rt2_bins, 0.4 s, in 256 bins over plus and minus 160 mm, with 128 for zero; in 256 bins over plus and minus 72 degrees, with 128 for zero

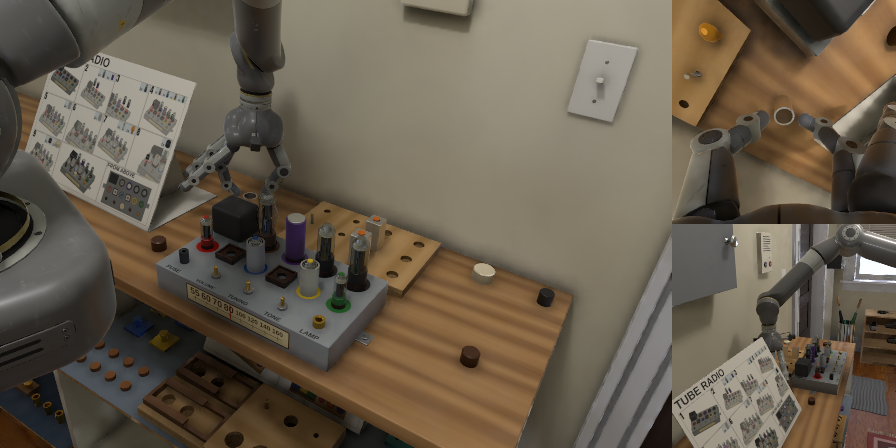R 584 394 69, -5 3 -100, -83 55 5, 38, tips 0 -32 176, 30 125 157, 0 30 178, -30 124 157. Base. Camera 53 -463 610, 57 63 -52, 77 -63 7

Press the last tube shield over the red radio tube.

0 128 128 117 128 128 128 190 128 128 128 128 128 128 128 128 128 128 128 128 128 128 128
